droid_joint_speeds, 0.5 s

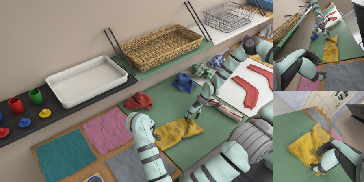R joints 101 26 -127 90 14 0 85, 454 18 34, 0 0 -100, 23 97 0, 35, tips 13 16 104, 18 64 105, 4 63 105. L joints 11 53 21 115 124 -116 5, 394 369 213, 0 0 -100, -57 82 0, 32, tips 13 -17 105, 18 -62 105, 3 -62 105. Torso joints 238. Base. Camera -129 776 1028, 63 -43 -65, -58 -81 -4

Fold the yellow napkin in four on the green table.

[-0.08, -0.04, 0.01, -0.08, -0.02, 0.00, -0.03, 0.56, 0.000, 0.000, 0.000, 0.000, 0.000, 0.000, 0.000, 0.000, 0.000, -0.02, 0.01, 0.03, -0.01, 0.03, 0.00, -0.02, 0.60, 0.000, 0.000, 0.000, 0.000, 0.000, 0.000, 0.000, 0.000, 0.000, 0.000, 0.000, 0.000, 0.000]
